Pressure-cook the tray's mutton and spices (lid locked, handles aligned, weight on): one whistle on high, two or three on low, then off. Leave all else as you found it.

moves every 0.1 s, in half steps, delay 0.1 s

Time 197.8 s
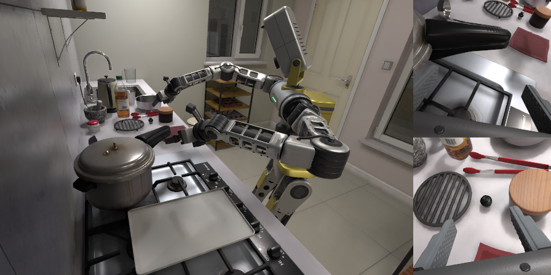C526 R433604563444568546563500577070e529551564 L480590432442550565575500567110e575563362

hold
hold
R500500502
R501500504 L500500498 B500500502
R501500504 L502500498 B500500503
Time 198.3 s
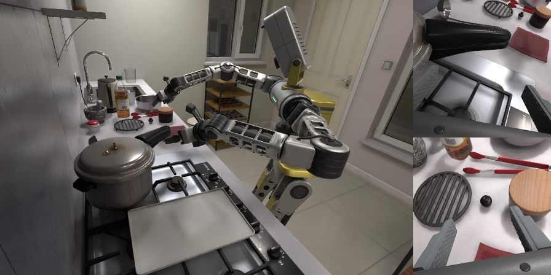C526 R433604564444568546563500577070e529551564 L480590431442550565575500567110e576563362

R501500504 L503500495 B500500504
R504500507500502500500 L503500495 B500500505
R504500509 L501500496500498500500 B500500507
R504500511500502500500 L501500496 B500500508
R505500515500502500500 L503500495 B500500509
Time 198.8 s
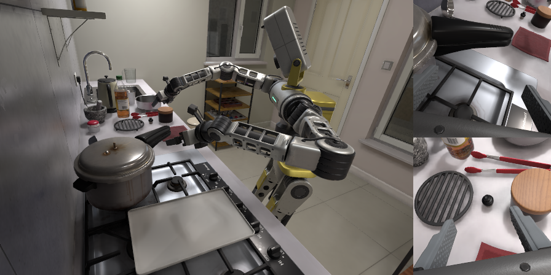C526 R432604562443568546563500578070e528550564 L482590428440550563573500569110e580564361

R509500521500504500500 L503500495 B500500509
R509500523500504500500 B500500510
R509500523500504500500 L502500498500498500500 B500500512
R510500527500504500500 L503500495 B500500513
R510500529500504500500 L503500495 B500500514
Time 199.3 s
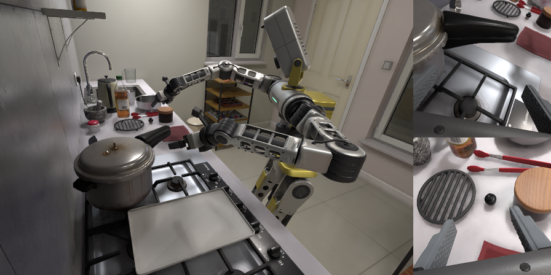C526 R431604560443568545562500578070e526549565 L485590422437550560569500572110e586564359

R511500532500506500500 L501500496 B500500514
R513500534500506500500 L501500496 B500500515
R514500536500506500500 L503500495500498500500 B500500516
R516500537500506500500 L503500497 B500500518
R517500539500506500500 L502500498 B500500518
